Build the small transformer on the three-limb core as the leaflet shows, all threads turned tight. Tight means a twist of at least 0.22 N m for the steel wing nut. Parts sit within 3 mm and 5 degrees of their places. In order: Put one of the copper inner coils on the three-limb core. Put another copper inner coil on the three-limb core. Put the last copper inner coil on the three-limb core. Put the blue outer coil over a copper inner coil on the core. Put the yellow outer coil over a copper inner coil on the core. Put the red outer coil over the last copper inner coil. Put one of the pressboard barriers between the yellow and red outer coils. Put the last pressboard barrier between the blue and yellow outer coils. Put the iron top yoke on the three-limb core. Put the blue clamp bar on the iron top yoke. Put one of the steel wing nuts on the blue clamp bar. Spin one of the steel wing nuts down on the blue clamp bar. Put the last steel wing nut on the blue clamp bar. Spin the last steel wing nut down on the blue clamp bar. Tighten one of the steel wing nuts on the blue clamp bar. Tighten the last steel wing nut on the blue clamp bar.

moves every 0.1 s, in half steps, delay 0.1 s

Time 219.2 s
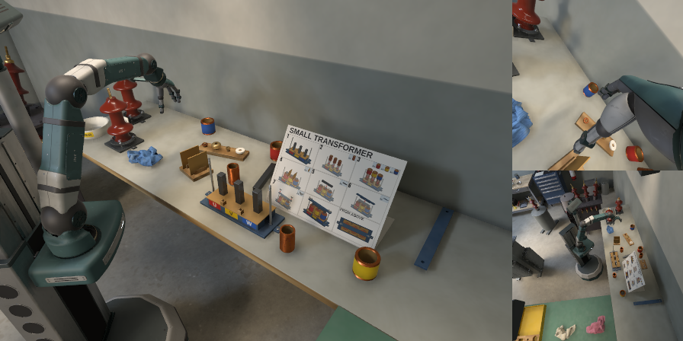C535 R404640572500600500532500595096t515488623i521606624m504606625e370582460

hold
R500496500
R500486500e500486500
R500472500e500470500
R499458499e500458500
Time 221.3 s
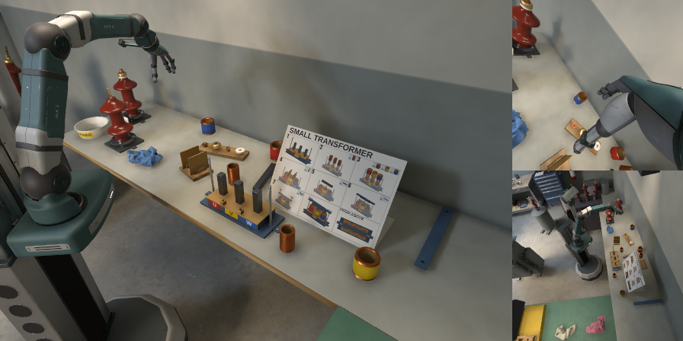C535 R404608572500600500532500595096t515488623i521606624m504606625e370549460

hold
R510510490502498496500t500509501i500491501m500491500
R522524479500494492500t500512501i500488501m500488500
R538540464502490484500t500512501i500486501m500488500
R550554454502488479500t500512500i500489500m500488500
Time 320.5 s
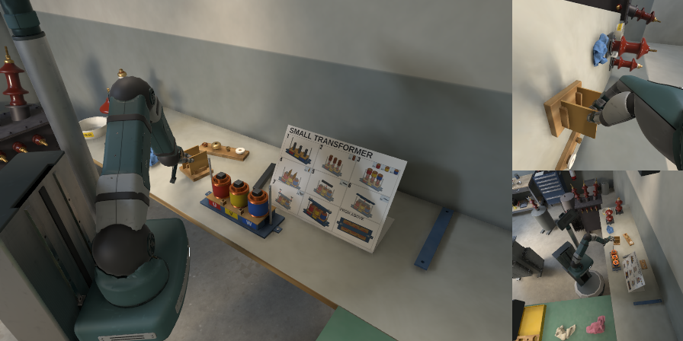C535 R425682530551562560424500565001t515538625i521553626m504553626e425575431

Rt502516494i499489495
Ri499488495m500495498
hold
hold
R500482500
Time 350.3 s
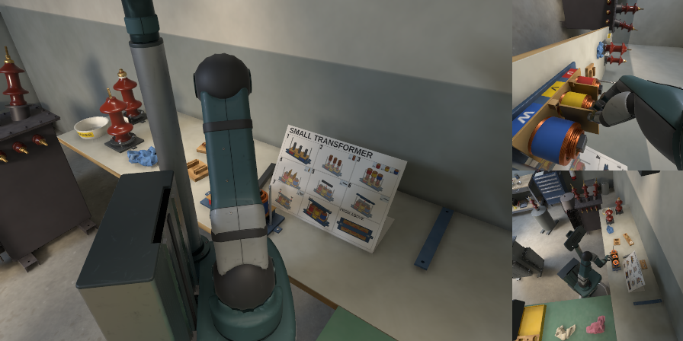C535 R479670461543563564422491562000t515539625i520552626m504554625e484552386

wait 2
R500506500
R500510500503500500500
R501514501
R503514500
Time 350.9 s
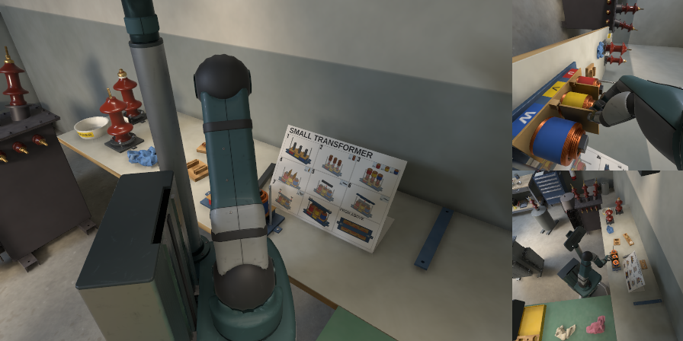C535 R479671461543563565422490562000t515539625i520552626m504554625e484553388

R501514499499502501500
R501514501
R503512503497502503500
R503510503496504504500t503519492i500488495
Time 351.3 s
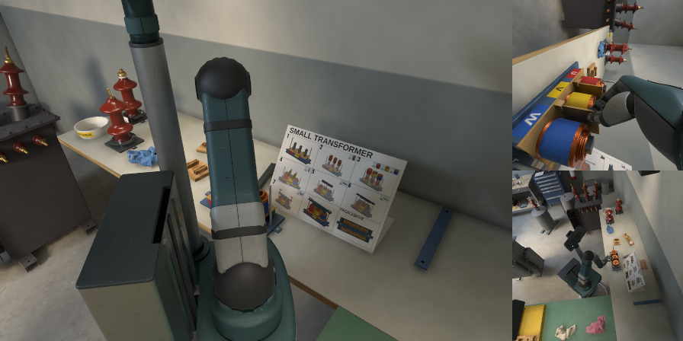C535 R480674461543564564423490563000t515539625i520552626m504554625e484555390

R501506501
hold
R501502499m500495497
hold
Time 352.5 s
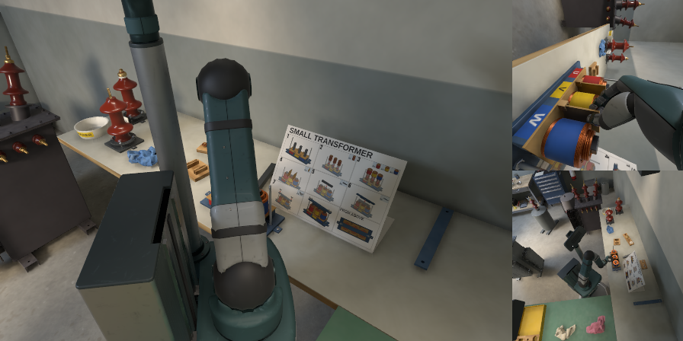C535 R480676462543566562424490564013t515533624i521561627m504560625e484555391

hold
Ri500498500
hold
hold
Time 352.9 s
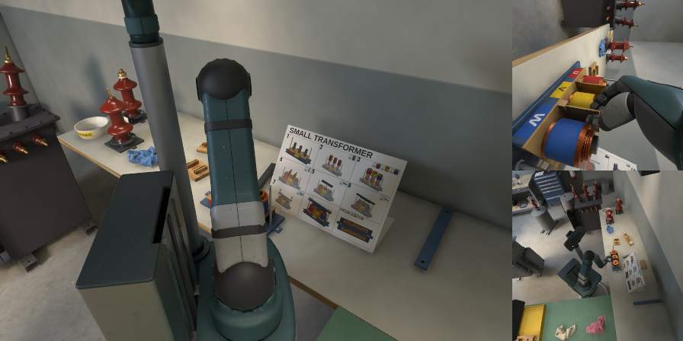C535 R480676462543566562424490564013t515533625i521561626m504560625e484555391

hold
hold
hold
hold
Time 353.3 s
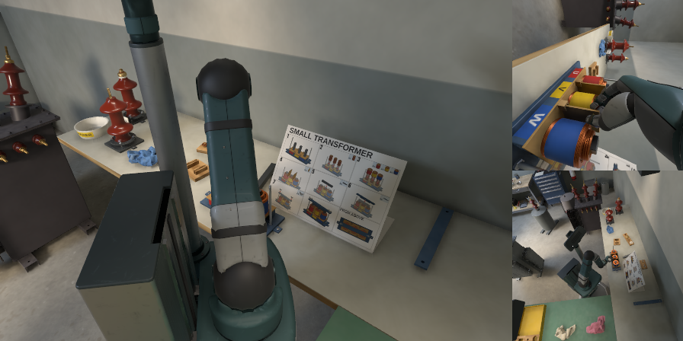C535 R480676462543566562424490564013t515533625i521560626m504560625e484555391

hold
hold
hold
hold
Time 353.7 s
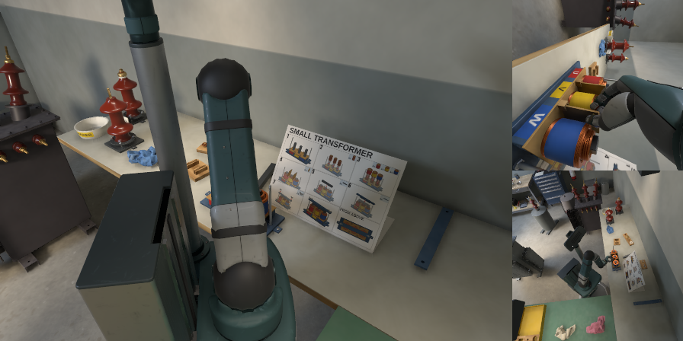C535 R480676462543566562424490564013t515533625i521560626m504560625e484555391

hold
hold
hold
R500478500
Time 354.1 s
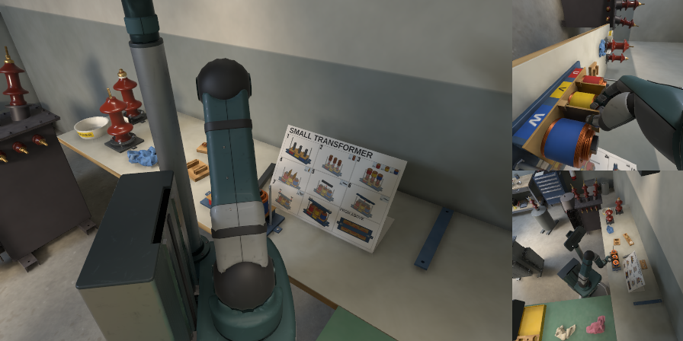C535 R480676462543566562424490564013t515533625i521560626m504560625e484555391

R500456503499502501500
R504438519495508510500
R509434538494514517500
R514444558492520524500
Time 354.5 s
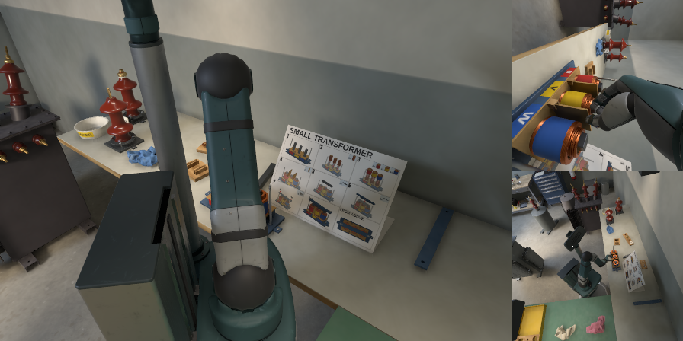C535 R480668463543568560426489566013t515533625i521560626m504560625e485551383

R516456567491524528500t500495500i500505500m500506500
R519464570489526529500t500483500i500517500m500517500
R518466568489526529500m500514500
R518466568491526531500m500511500
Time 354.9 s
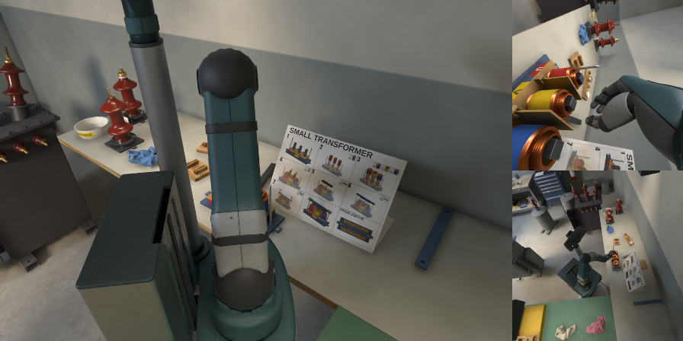C535 R483659476537579549440481577023t515528625i521566626m504566625e488548379

R517466571492526529500
R517466571492526529500
R519466570492526529500
R518466568492526529500
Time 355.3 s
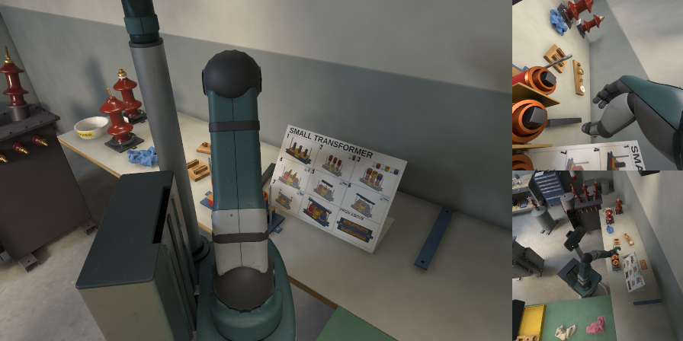C535 R487652490527589537460476588046t515516625i521577626m504577625e489550383

R518468566492524527500
R515474554495520521500
R512482536498514516500
R506490519500508508500
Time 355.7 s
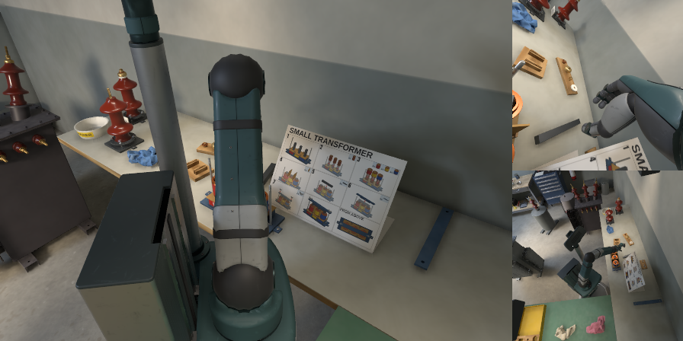C535 R490646503515595528481475595046t515516625i521577626m504577625e491553388

hold
hold
hold
hold
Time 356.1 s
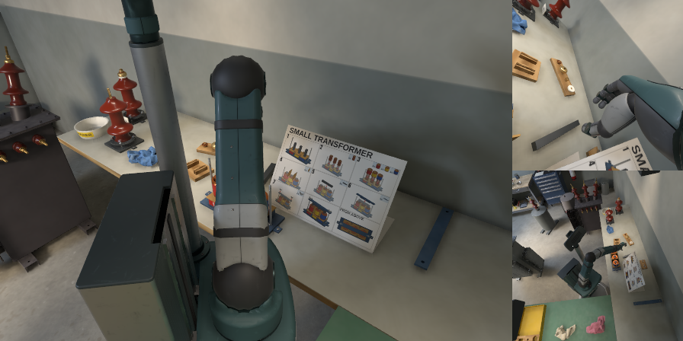C535 R490645505512596527485475596046t515516625i521577626m504577625e491554389

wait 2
B498500498
B493500492
B485500482
B476501471
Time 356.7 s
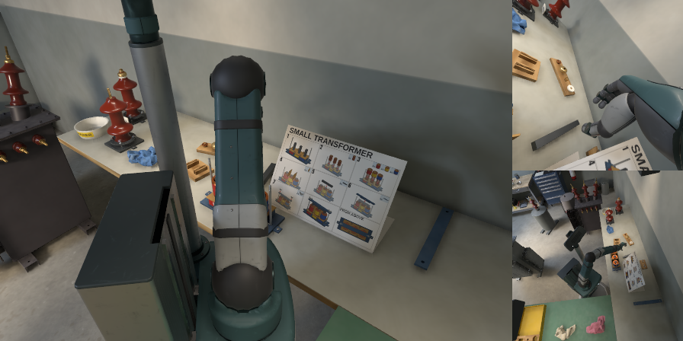C535 R491645505512596527486475596046t515516625i521577626m504577625e490554389

B468501461
R501500499 B461502453
B455502446
B448503438
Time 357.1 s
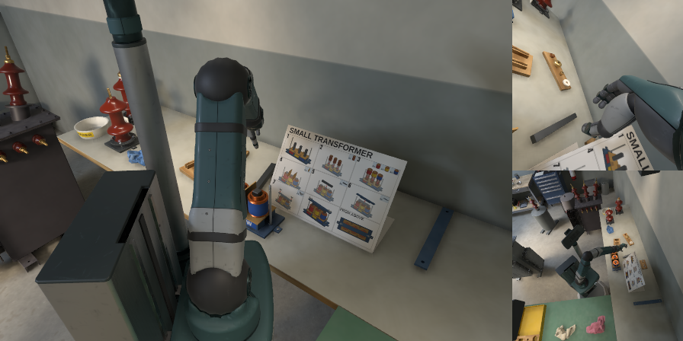C535 R497645501516595525498475597046t515516625i521577626m504577625e480554386

B442504432
R500498500 B438504426
B435505423
R503500500 B432505419
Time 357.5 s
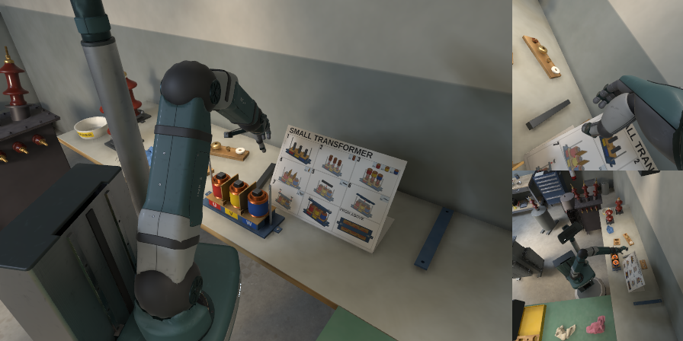C535 R503645495520595522515475596046t515516625i521577626m504577625e468554384

B429506416
R500500500500500500500 B429506417
B430506417
B430505419
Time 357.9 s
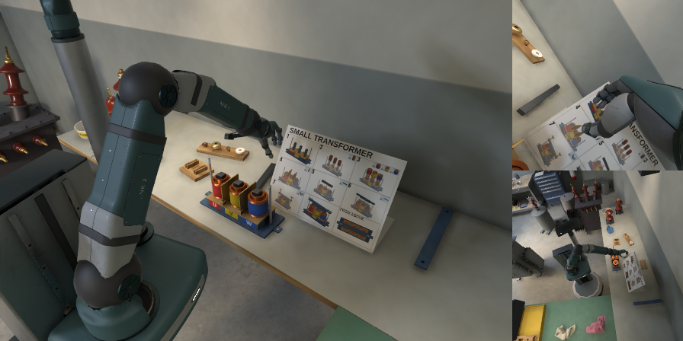C535 R510645484525595516538475589046t515516625i521577626m504577625e450554385

B432505421
B436505424
R501500499 B440505428
B445504435
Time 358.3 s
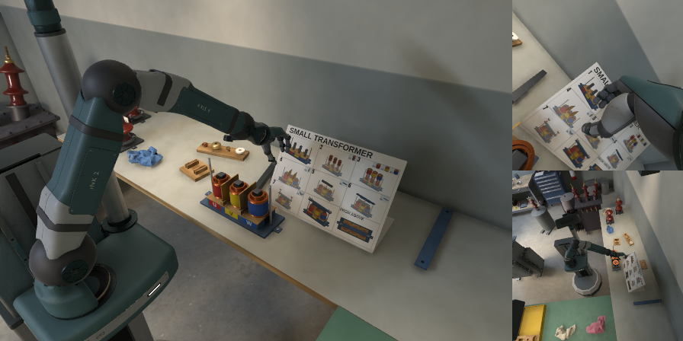C535 R515645471528595509559475576046t515516625i521577626m504577625e429554392

R499500501 B451503443
B457503450
B464502458
B472502468
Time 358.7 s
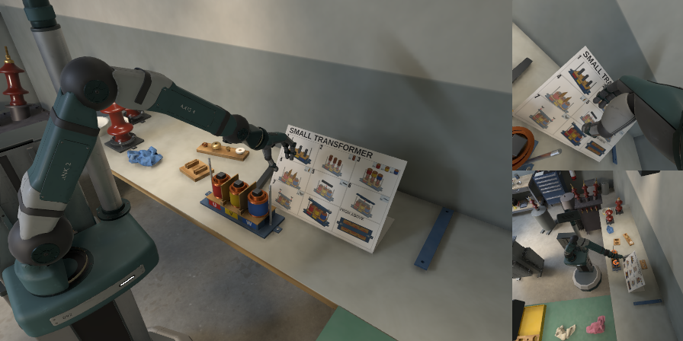C535 R515645464529595505570475567046t515516625i521577626m504577625e421554397

R500500500 B480501478
R500500500 B488501487
R499500501 B494501494
B494501496
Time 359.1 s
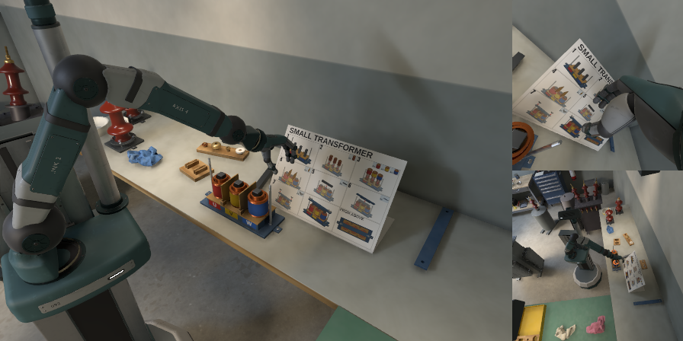C535 R515645461530595503575475562046t515516625i521577626m504577625e416554401

B487501496
B478501496
B469501498
B461501500
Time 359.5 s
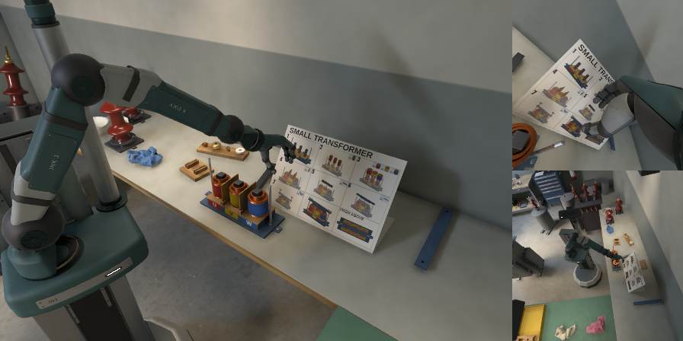C535 R513645462529596503576475560046t515516625i521577626m504577625e413554404

B453500500
B446500500
B441500498
B436500495
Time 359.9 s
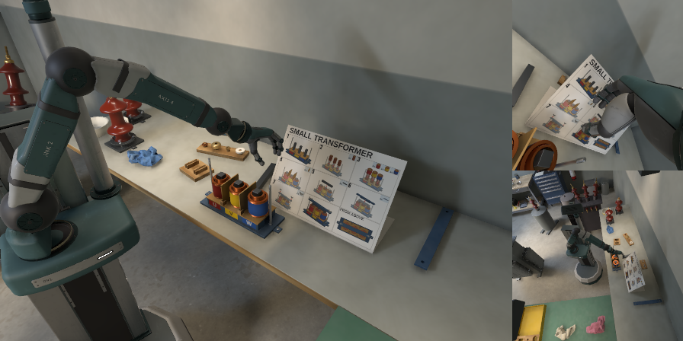C535 R502645477530596502577475559046t515516625i521577626m504577625e399554424

B432500495
B429500494
B427500493
B426500492
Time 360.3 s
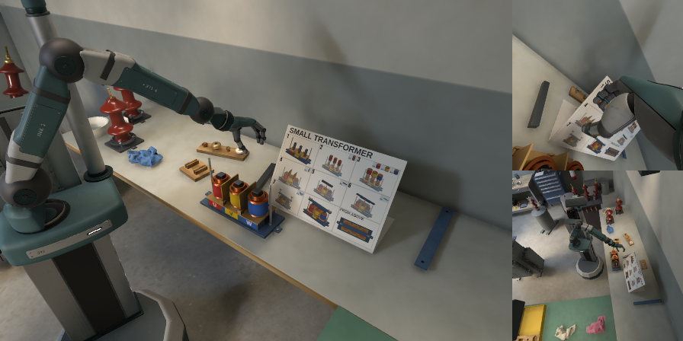C535 R490645495530596502578475557046t515516625i521577626m504577625e387554441

B425500492
B427500492
B430500491
R501500499 B434500491
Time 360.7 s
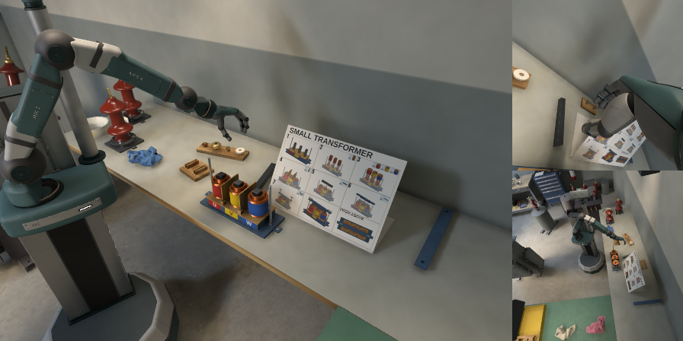C535 R473645520530595501580475555046t515516625i521577626m504577625e368554471

B437500491
B443500492
B449500493
B456500494
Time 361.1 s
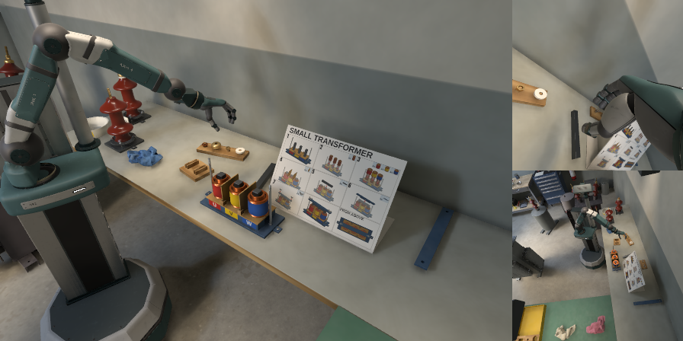C535 R462645538530595500581475553046t515516625i521577626m504577625e355554491

B464500494
B472499495
B481499497
B490499498
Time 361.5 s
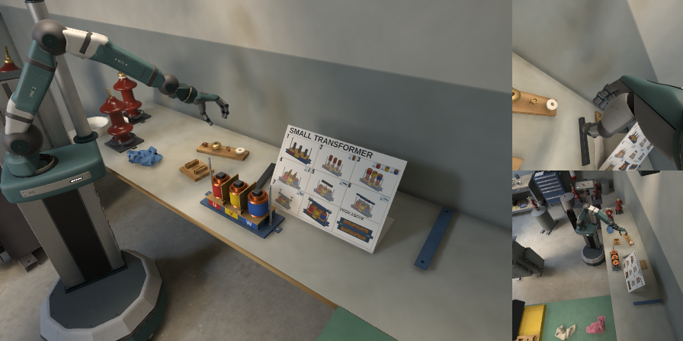C535 R456645547530595500582475552046t515516625i521577626m504577625e350554500

hold
hold
hold
hold
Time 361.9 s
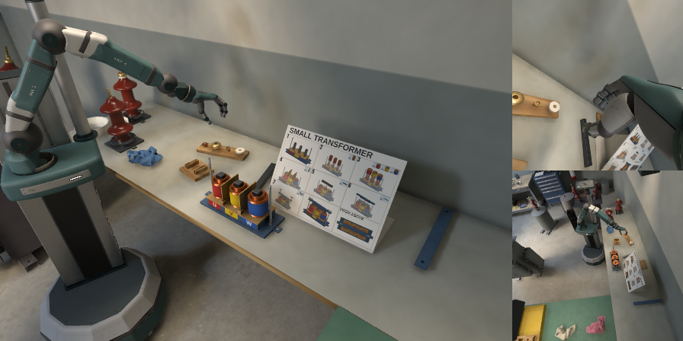C535 R455645549530596500582475552046t515516625i521577626m504577625e349554502

hold
hold
R509506495503504503500 B500500500
R522516488507510504500
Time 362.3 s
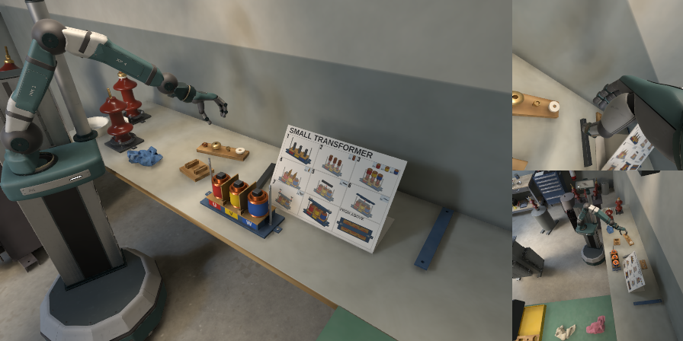C535 R455645549530596500582475552046t515516625i521577626m504577625e349554502

R540528479511518509500
R552538471517524512500
R556542466518528513500
R558542462518528513500
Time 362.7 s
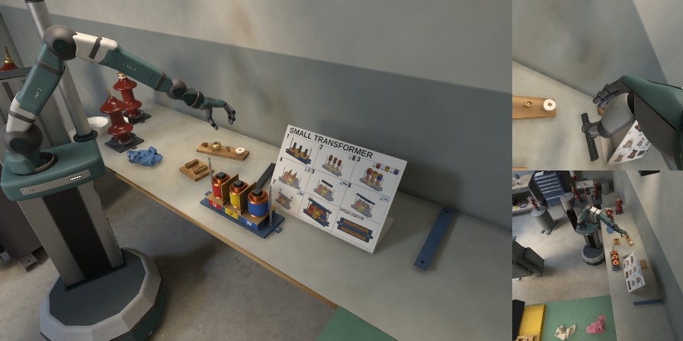C535 R465652543522597506591477535046t515516625i521577626m504577625e358560502

R559542461518528510500
R561544457518528510500
R559544455518528510500
R557542455518530510500
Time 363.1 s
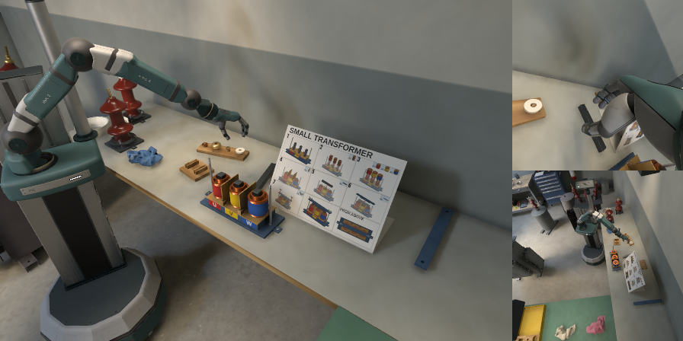C535 R477661536515598515598483513046t515516625i521577626m504577625e368570501

R557542452518530510500
R555544451518530510500
R555544448520530509500
R554544449518530508500
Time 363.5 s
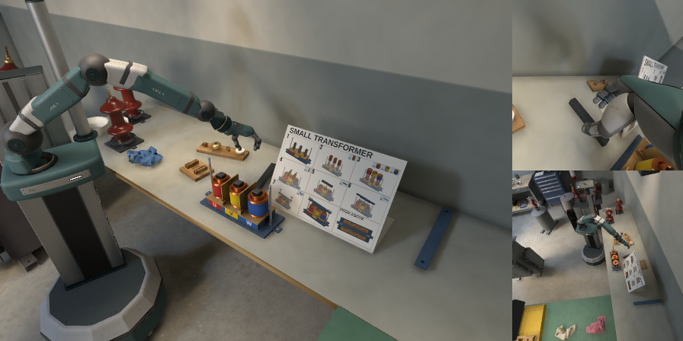C535 R488671527512596525599491489046t515516625i521577626m504577625e377581498

R553542448518528508500
R548540449515528508500
R540532457514522506500
R526522470508516503500
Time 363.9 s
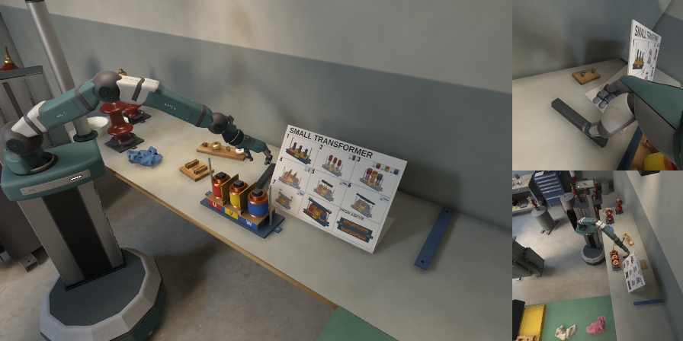C535 R498679517512593534595499470046t515516625i521577626m504577625e384593494

R512510483504508502500
hold
R500498497
hold
hold
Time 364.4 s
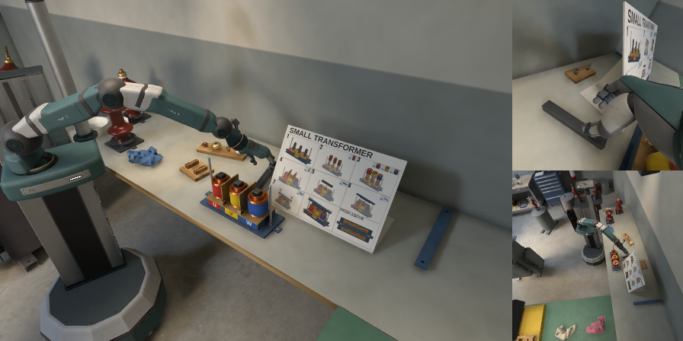C535 R500680515512593535594500467046t515516625i521577626m504577625e385596493

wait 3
R501512504
R502528511500498500500
R504552521
R506568527500496500500
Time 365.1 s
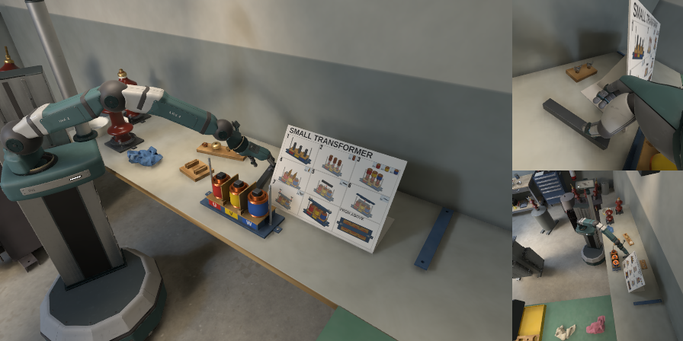C535 R500684517512593535595500468046t515516625i521577626m504577625e386598494

R506572527500496500500
R506566524
R504548519501498499500
R501532513
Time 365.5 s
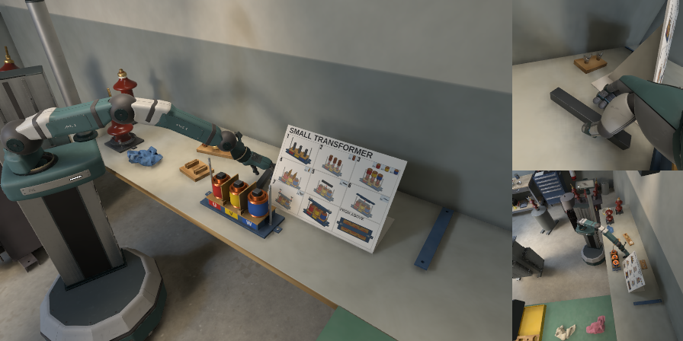C535 R502699523511593536595501470046t515516625i521577626m504577625e389612497

R501514507
hold
R500502500
hold
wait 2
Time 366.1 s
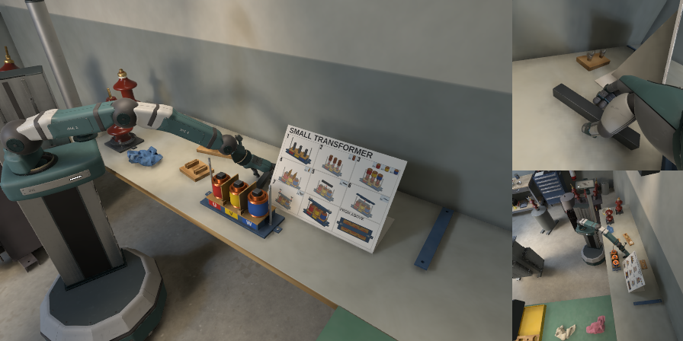C535 R502701523511593536595500470046t515516625i521577626m504577625e390614497

Rt500507500i500494500m500495500
hold
Ri500494500
Rt500505500i500494500m500495500
Rt500505500i500494500
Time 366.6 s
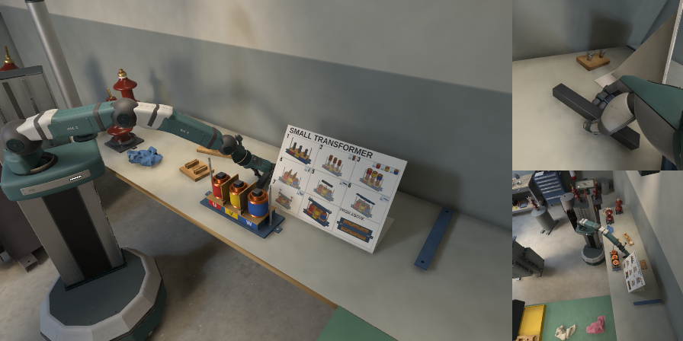C535 R502701523511593536595500470033t515523625i521570626m504572625e390614497

Ri500494500m500496501
Rt500505500i500494500m500496501
Rt500505500m500495500
Rt500505500i500499500m500494500
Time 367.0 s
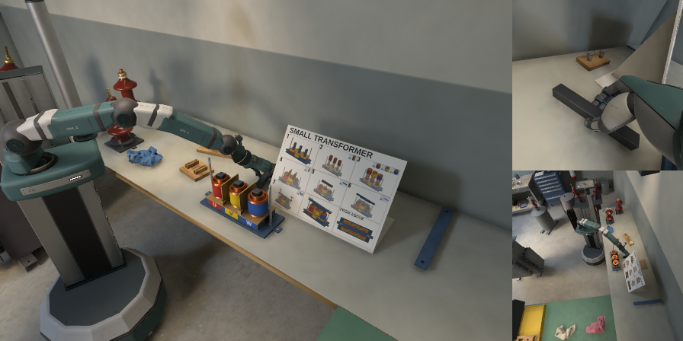C535 R502701523511593536595500470025t516527625i522565626m504568626e390614497

Rt500500499m500494499
Rm500495500
Rt500503499i499495499m500499500
Rt500513497i499490497m500498499
Rt501523494i499485495m500495498
